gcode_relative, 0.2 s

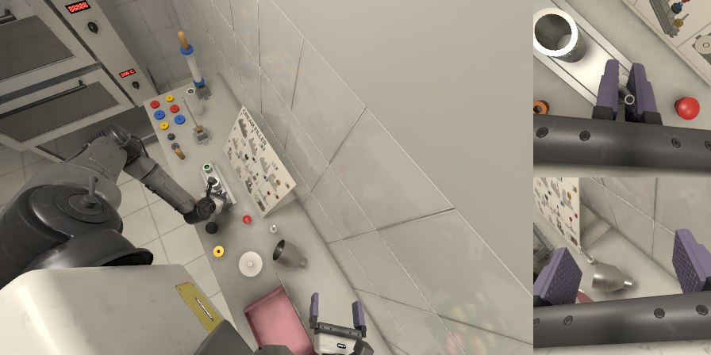R 250 -155 394, 77 54 -35, 57 -82 0, 94. L 248 363 121, 64 20 -74, 30 -95 0, 11. Base. Head 45 69. Camera 200 39 1010, 26 26 -93, 71 -71 0

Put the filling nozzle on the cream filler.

T2 G91 G1 X0.0 Y0.0 Z0.0 A0.0 B0.0 C0.0 S26.2
